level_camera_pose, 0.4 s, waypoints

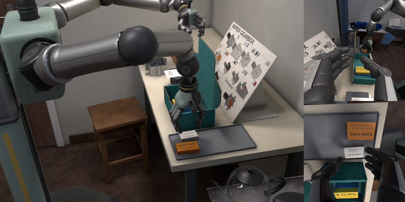R 87 712 1016, 0 100 -1, -98 -1 -22, 55, tips 0 -37 145, 23 35 146, 0 35 147, -23 35 147. L 148 484 1363, 17 22 -96, -99 0 -17, 26, tips 0 23 145, 23 -20 147, 0 -20 147, -23 -20 147. Base. Camera 1579, -3 51 86, 100 6 0
R522678504500600499402499478055t500500500i500500500m500500500r500500500 L537621591517522404401500483026t500500500i500500500m500500500r500500500 B500500500

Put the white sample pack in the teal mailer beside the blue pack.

R522680504500600500402499478076t500488500i500513500m500513500r500512500
